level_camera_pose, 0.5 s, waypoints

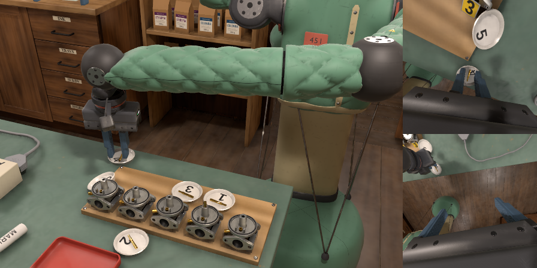R -317 229 923, 0 100 0, -96 0 27, 110. L -187 520 734, 0 100 5, -99 0 10, 22. Camera 553, 0 54 84, 100 0 0
R421557481500600500404500527110 L453630434500600505401500510022

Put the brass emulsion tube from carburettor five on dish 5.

L463619425498597475401500510022
